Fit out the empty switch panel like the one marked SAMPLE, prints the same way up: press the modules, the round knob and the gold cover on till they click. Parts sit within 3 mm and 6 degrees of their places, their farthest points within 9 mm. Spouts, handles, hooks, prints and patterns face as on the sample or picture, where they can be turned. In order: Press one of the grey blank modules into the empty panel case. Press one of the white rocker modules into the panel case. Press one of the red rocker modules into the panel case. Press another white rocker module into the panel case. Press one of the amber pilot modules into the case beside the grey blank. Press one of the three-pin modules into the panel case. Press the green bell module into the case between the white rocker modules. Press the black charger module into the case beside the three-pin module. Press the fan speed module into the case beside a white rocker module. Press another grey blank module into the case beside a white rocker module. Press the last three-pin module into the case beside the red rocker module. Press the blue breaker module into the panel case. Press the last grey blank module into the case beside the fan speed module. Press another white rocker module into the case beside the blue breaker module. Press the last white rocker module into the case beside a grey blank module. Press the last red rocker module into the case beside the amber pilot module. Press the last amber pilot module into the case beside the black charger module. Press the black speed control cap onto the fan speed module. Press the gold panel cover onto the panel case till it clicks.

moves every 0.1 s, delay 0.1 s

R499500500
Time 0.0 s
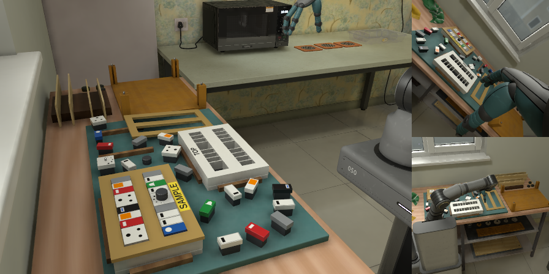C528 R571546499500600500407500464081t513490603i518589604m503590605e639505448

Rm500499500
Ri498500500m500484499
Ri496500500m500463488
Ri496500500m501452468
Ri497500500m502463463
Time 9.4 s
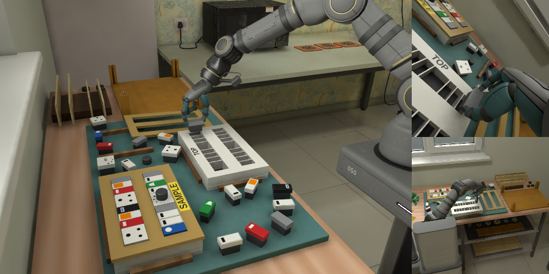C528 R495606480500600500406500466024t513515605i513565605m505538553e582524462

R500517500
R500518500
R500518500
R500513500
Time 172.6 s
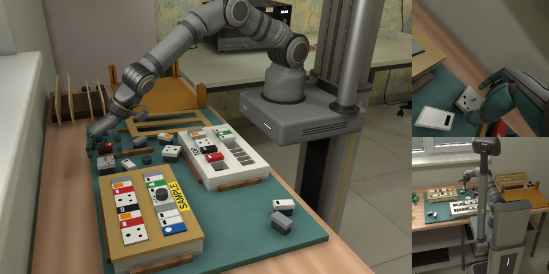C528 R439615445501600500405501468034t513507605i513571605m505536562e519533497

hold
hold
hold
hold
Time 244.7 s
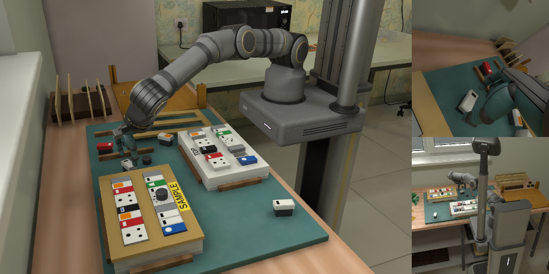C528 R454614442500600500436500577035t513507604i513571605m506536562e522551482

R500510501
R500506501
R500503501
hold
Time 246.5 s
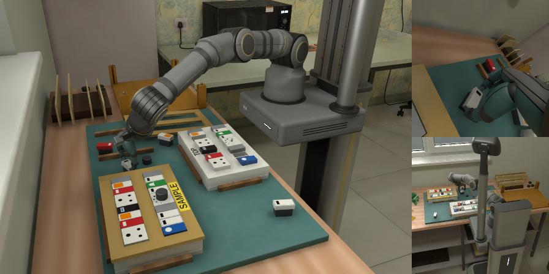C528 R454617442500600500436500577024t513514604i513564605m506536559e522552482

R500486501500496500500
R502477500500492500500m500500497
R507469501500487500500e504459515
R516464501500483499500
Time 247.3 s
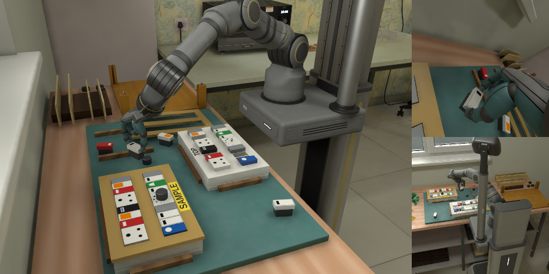C528 R463602442500600500418500557024t512514604i512564605m506537554e529527492

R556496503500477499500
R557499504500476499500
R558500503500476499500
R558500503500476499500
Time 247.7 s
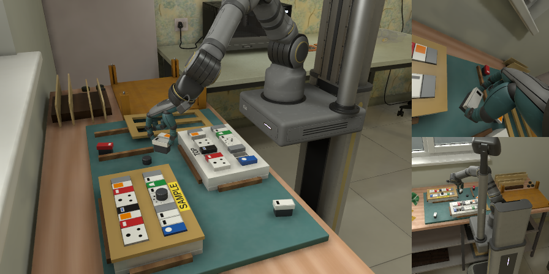C528 R480601443500600499406500534024t512514604i512564605m506537553e539514499

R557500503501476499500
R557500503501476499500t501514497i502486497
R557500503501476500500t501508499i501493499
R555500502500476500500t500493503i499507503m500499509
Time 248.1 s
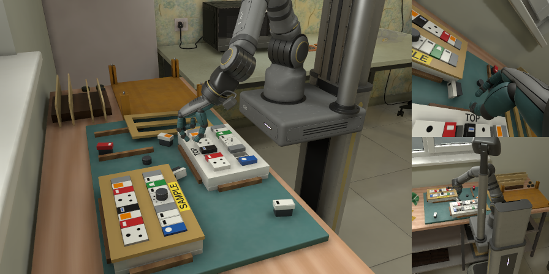C528 R499601444500600500400500507002t513529601i514549602m506537553e548507505

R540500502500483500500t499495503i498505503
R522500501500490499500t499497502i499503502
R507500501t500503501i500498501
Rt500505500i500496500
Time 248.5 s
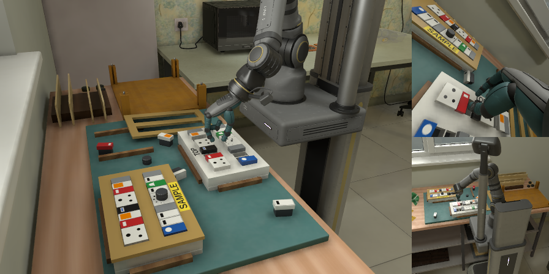C528 R511601444500600500401500489006t513526604i513553605m506536561e553504509

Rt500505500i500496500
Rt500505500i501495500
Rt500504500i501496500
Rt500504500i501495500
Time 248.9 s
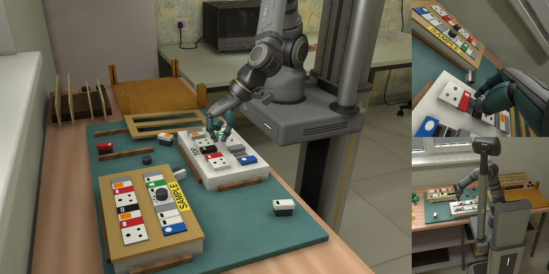C528 R512601444500600500401500488000t513531604i514548605m506536562e553504509

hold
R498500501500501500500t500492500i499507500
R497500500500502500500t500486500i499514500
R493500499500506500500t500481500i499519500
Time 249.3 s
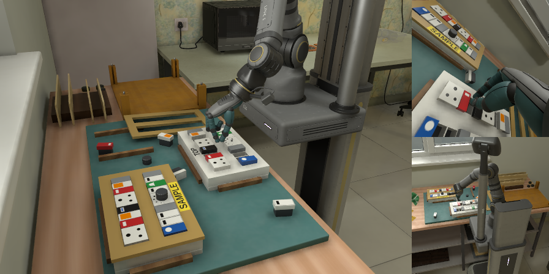C528 R511601444500600500401500489003t513528605i513550606m506536562e553504509

R489499498500510500500t500484500i499516500
R484499497500515500500
R480500497500519500500
R477500496500522500500
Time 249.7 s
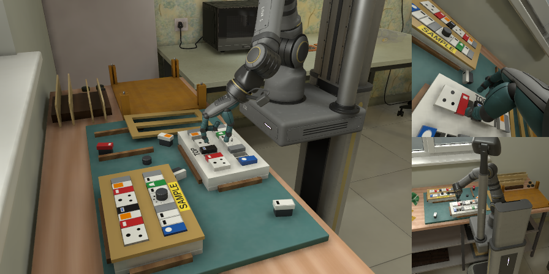C528 R508601443500600500400500500026t513513605i513566606m506536562e550506505

R474500495500523500500
R473500495500524500500
R473500495500524500500
R474500495500525500500
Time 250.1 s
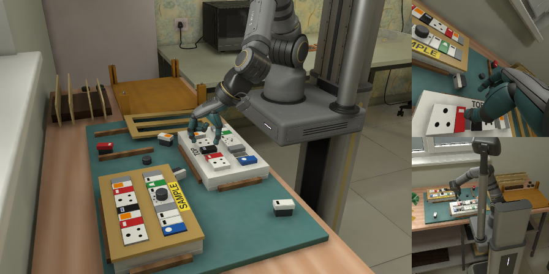C528 R499601441501600500404501529027t513512605i513566606m506536562e545511499

R474501495500525501500
R474503495500525501500
R475506495500524501500
R476509496500524500500
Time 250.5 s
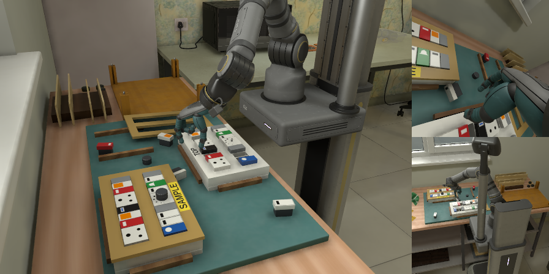C528 R492601439500600500414500551027t513512605i513566606m506536562e539518492

R479512496500523500500
R484515497500522500500
R489515498500519500500
R493513499499514500500
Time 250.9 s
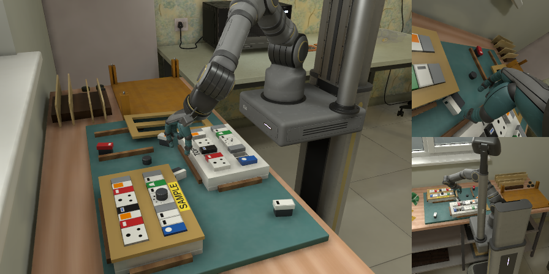C528 R486605438501600500430500571027t513512605i513566606m506536562e535527486

R496510500499510500500
hold
R499503501500503500500
hold
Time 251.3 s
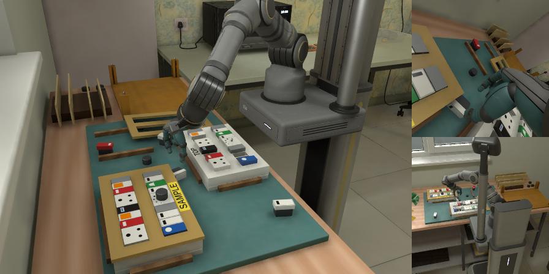C528 R485609437500600500438500579027t513512605i513566606m506536562e534531484

R500500501
hold
hold
R500501501500500501500
R499504500
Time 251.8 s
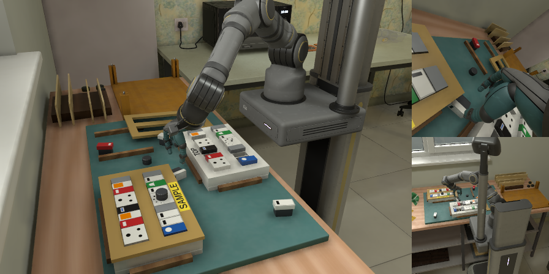C528 R485609437500600500439500579027t513512605i513566606m506536562e534531484

R499509500
R499514500
R500518501
R500521501
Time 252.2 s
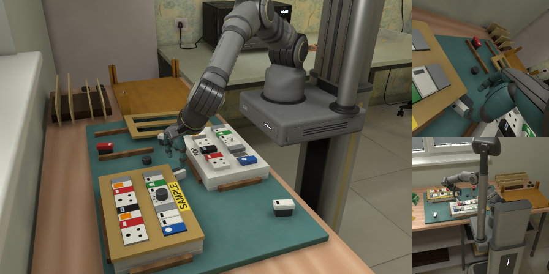C528 R484613437500600500439500579027t513512605i513566606m506536562e533533482

R500523501
R499522501
R499518501
R499513501
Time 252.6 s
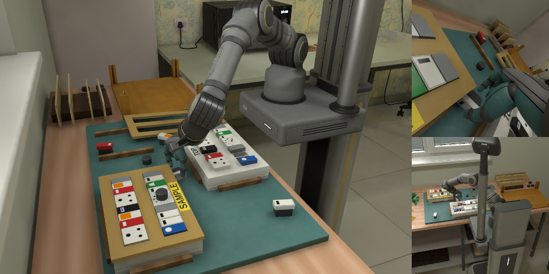C528 R484620437500600500439500579027t513512605i513566606m506536562e532536481

hold
R500503501
R500501501
hold
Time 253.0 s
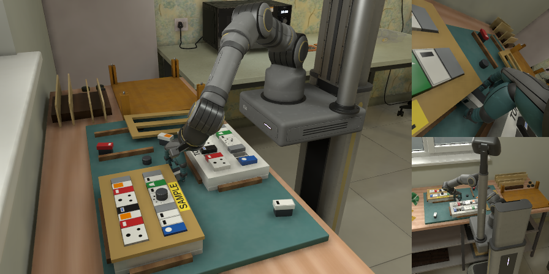C528 R484622437499600500439500579027t513512605i513566606m506536562e532537480

hold
Rt500504500i500497500
Rt500507500i500495500
Ri500494500
Rt500505500i500494500
Rt500504500i500494500
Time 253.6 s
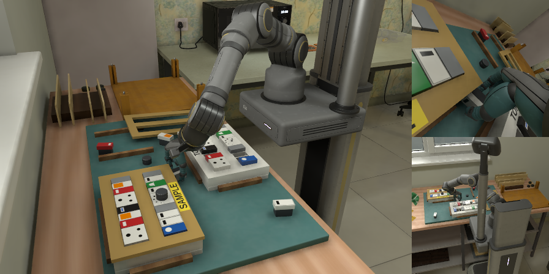C528 R484622437500600500439500579019t513518605i512561606m506536562e532537480

Rt500502499i501497499
Rt500508498i501492498m500500499
Rt501513497i502487497m500500497
Rt501515496i502485496
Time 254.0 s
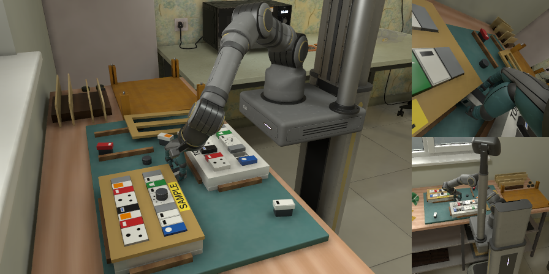C528 R484622437500600500439500579017t513519604i513560605m506537561e532537480

R500498501t501515496m500500497
R502496502m500500497
R505493503
R508491504t501515497m500500497
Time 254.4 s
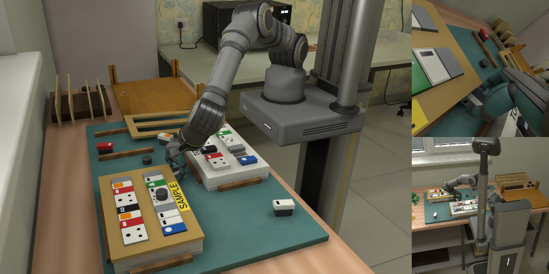C528 R485621437499600500439500579016t513519604i513559605m506537557e533536481

R509488504e501488507
R507483504
R504474503m500500498
R503466502
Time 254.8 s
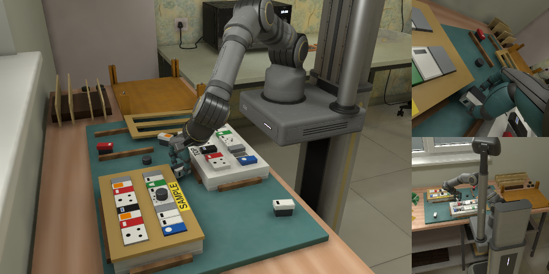C528 R487618438499600500439500579016t513519604i513559605m506537555e533532483

R508466501500501500500
R514473500t502515496m500501499
R525483498500501499500
R533490496
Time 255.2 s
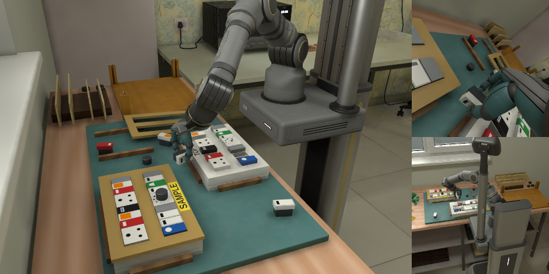C528 R490608439499600500440500580016t513519604i513559605m506537553e536527485

R540495495
R543498496
R540500496500501500500
R535501497
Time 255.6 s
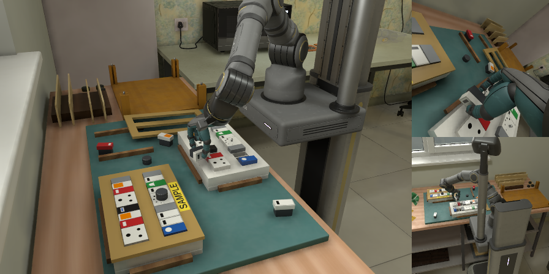C528 R503606437500600500440500580016t513519604i513559605m506538553e541523485

R524502498
R515503499
hold
R502502500
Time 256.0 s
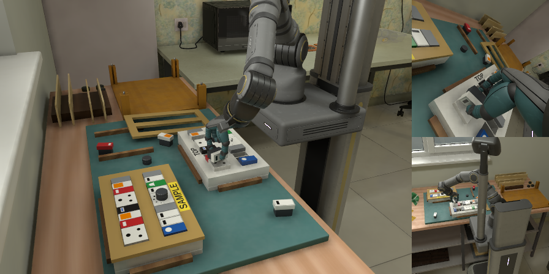C528 R511607436500600500440500580016t513519604i513559605m506538553e543523484

hold
hold
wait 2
R499502501
R499504501
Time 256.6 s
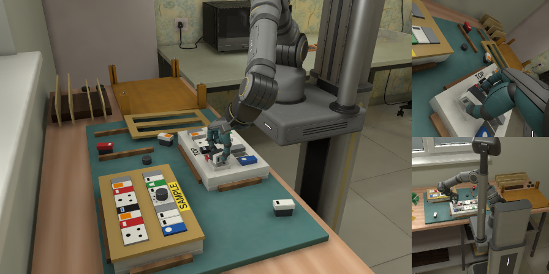C528 R511607436500600500441500580016t513519604i513559605m506538553e543523484

R500506501
R500506501
R500505501
hold
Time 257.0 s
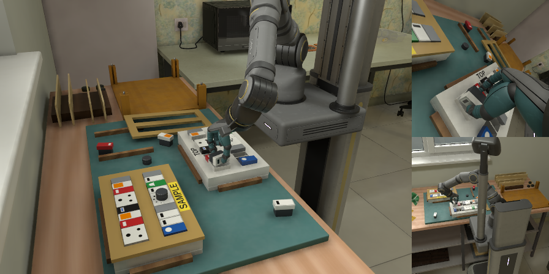C528 R511609436500600500441500580016t513519604i513559605m506538553e543524484

hold
hold
Rt501507499i500493499
Rt499500500i500499500
R499499501t500499500i500501500
